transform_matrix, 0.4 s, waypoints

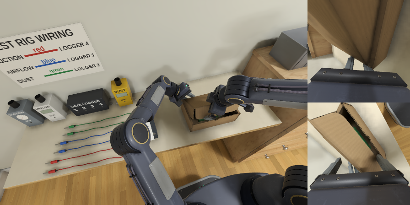R 441 -93 137, 38 -4 -92, -69 66 -31, 110. L 565 -69 55, -8 -70 -71, 9 70 -71, 25. Base. Camera 160 212 692, 58 -11 -81, -31 -94 -10
right matrix: -0.618 -0.689 0.379 0.441 -0.754 0.655 -0.040 -0.093 -0.221 -0.310 -0.925 0.137; gripper: 0.110
left matrix: -0.992 0.092 -0.081 0.565 0.122 0.702 -0.701 -0.069 -0.008 -0.706 -0.708 0.055; gripper: 0.025
base: 0.000 0.000 0.000

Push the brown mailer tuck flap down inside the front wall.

right matrix: -0.649 -0.729 0.220 0.448 -0.750 0.661 -0.022 -0.095 -0.129 -0.179 -0.975 0.115
left matrix: -0.993 0.088 -0.081 0.564 0.119 0.703 -0.702 -0.069 -0.005 -0.706 -0.708 0.054
